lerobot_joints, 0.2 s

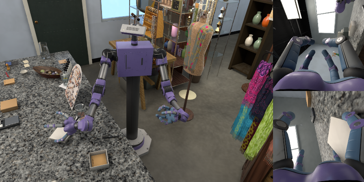R joints 53 16 36 -19 -124 1, 635 -684 94, -37 -87 -31, 74 -7 -67, 193, tips 0 -107 179, 106 0 178, 0 106 177, -106 0 179. L joints 24 9 70 149 -89 -28, 695 112 187, 28 -86 43, -49 -51 -71, 44, tips 0 32 179, 31 0 178, 0 -32 179, -32 0 179. Camera 1825 -284 1209, -81 14 -57, 16 99 3
{"right_j1.pos": 53.0, "right_j2.pos": 15.7, "right_j3.pos": 36.4, "right_j4.pos": -18.7, "right_j5.pos": -124.4, "right_j6.pos": 1.3, "right_grip.pos": 99, "right_thumb_x.pos": 0.0, "right_thumb_y.pos": -107.1, "right_thumb_z.pos": 178.7, "right_index_x.pos": 106.3, "right_index_y.pos": 0.4, "right_index_z.pos": 177.8, "right_middle_x.pos": -0.1, "right_middle_y.pos": 105.9, "right_middle_z.pos": 177.4, "right_ring_x.pos": -106.4, "right_ring_y.pos": 0.2, "right_ring_z.pos": 178.8, "left_j1.pos": 24.5, "left_j2.pos": 8.9, "left_j3.pos": 69.7, "left_j4.pos": 149.4, "left_j5.pos": -89.0, "left_j6.pos": -28.0, "left_grip.pos": 23, "left_thumb_x.pos": 0.0, "left_thumb_y.pos": 31.9, "left_thumb_z.pos": 178.6, "left_index_x.pos": 31.2, "left_index_y.pos": -0.2, "left_index_z.pos": 178.4, "left_middle_x.pos": -0.2, "left_middle_y.pos": -32.0, "left_middle_z.pos": 178.7, "left_ring_x.pos": -31.6, "left_ring_y.pos": -0.2, "left_ring_z.pos": 178.9}

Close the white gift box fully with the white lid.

{"right_j1.pos": 52.7, "right_j2.pos": 15.8, "right_j3.pos": 38.3, "right_j4.pos": -18.3, "right_j5.pos": -125.6, "right_j6.pos": 0.5, "right_grip.pos": 97, "right_thumb_x.pos": 0.0, "right_thumb_y.pos": -107.0, "right_thumb_z.pos": 178.7, "right_index_x.pos": 102.2, "right_index_y.pos": 3.3, "right_index_z.pos": 179.2, "right_middle_x.pos": 3.2, "right_middle_y.pos": 102.1, "right_middle_z.pos": 178.4, "right_ring_x.pos": -106.8, "right_ring_y.pos": 0.2, "right_ring_z.pos": 178.7, "left_j1.pos": 24.5, "left_j2.pos": 8.9, "left_j3.pos": 69.7, "left_j4.pos": 149.3, "left_j5.pos": -89.0, "left_j6.pos": -28.0, "left_grip.pos": 23, "left_thumb_x.pos": 0.0, "left_thumb_y.pos": 32.2, "left_thumb_z.pos": 178.9, "left_index_x.pos": 31.6, "left_index_y.pos": -0.2, "left_index_z.pos": 178.2, "left_middle_x.pos": -0.2, "left_middle_y.pos": -32.9, "left_middle_z.pos": 178.4, "left_ring_x.pos": -31.2, "left_ring_y.pos": -0.2, "left_ring_z.pos": 178.8}
